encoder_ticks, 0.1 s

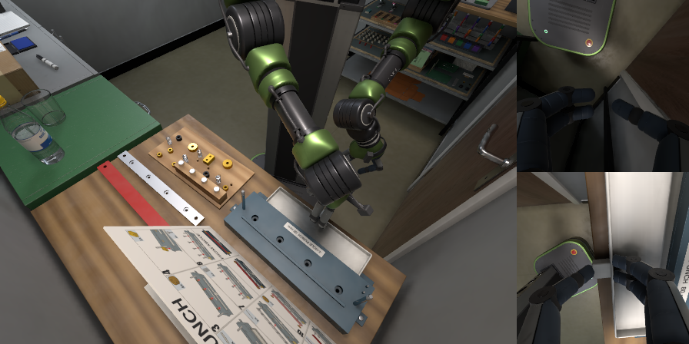R joints -44 26 53 35 -94 63, 409 177 23, 5 2 -100, 92 -38 4, 20, tips 0 -19 144, 12 19 146, -12 18 146. L joints -20 -32 105 -34 -94 -57, 209 241 -27, 0 0 -100, -15 99 0, 20, tips 0 19 129, 12 -17 130, -12 -17 130. Torso joints 767. Base. Camera 733 97 604, -55 -17 -82, -33 95 2
1552,2345,2654,2449,978,2767,20,0,-19,144,12,19,146,-12,18,146,1819,1679,3248,1657,979,1397,20,0,19,129,12,-17,130,-12,-17,130,767,0,0,2048

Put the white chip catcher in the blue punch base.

1569,2359,2632,2444,975,2746,6,0,8,131,12,-5,135,-12,-5,135,1819,1679,3248,1657,979,1397,20,0,19,129,12,-17,130,-12,-17,130,767,0,0,2048
